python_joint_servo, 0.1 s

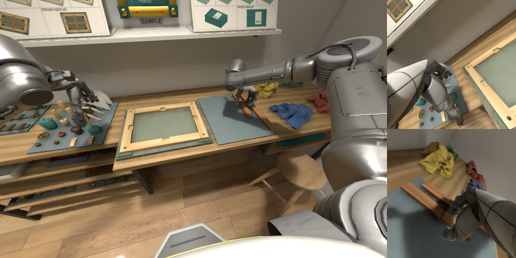R joints 90 63 -105 89 76 -87 134, 703 -455 49, 0 3 -100, 2 -100 -3, 48, tips 13 18 134, 25 83 136, 6 83 136, -12 84 132. L joints 53 65 -30 127 60 -97 61, 614 278 200, 0 0 -100, -100 0 0, 104, tips 9 10 133, 25 -112 135, 6 -113 135, -11 -113 131. Torso joints 581. Base. Head -13 46. Camera 134 -18 500, 67 -16 -72, -23 -97 0
right.servo_j([1.566, 1.097, -1.838, 1.553, 1.335, -1.513, 2.346])
right.gripper.move(0.048)
right.move_thumb(0.013, 0.018, 0.134)
right.move_index(0.025, 0.083, 0.136)
right.move_middle(0.006, 0.083, 0.136)
right.move_ring(-0.012, 0.084, 0.132)
left.servo_j([0.932, 1.126, -0.526, 2.218, 1.050, -1.685, 1.060])
left.gripper.move(0.104)
left.move_thumb(0.009, 0.010, 0.133)
left.move_index(0.025, -0.112, 0.135)
left.move_middle(0.006, -0.113, 0.135)
left.move_ring(-0.011, -0.113, 0.131)
torso.move(0.581)
base.move(0.000, 0.000, 0.000)
head.move(-0.230, 0.800)

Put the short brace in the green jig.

right.servo_j([1.563, 1.091, -1.838, 1.538, 1.340, -1.520, 2.351])
right.gripper.move(0.038)
right.move_thumb(0.014, 0.023, 0.134)
right.move_index(0.025, 0.077, 0.136)
right.move_middle(0.006, 0.077, 0.136)
right.move_ring(-0.012, 0.079, 0.132)
